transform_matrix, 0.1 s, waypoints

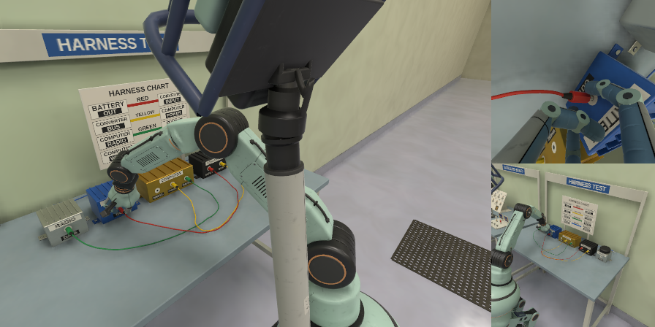R 621 228 47, 45 -1 -89, 89 -2 45, 38, tips 0 28 102, 23 13 146, -23 13 146. Base. Camera -201 460 638, 61 -64 -46, -71 -70 2
matrix: 0.024 0.891 0.453 0.621 1.000 -0.024 -0.006 0.228 0.006 0.453 -0.891 0.047; gripper: 0.038; thumb: 0.000 0.028 0.102; index: 0.023 0.013 0.146; middle: -0.023 0.013 0.146
base: 0.000 0.000 0.000

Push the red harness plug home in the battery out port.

matrix: 0.035 0.887 0.460 0.612 0.999 -0.036 -0.008 0.228 0.009 0.460 -0.888 0.047; thumb: 0.000 0.028 0.101; index: 0.023 0.012 0.146; middle: -0.023 0.013 0.145
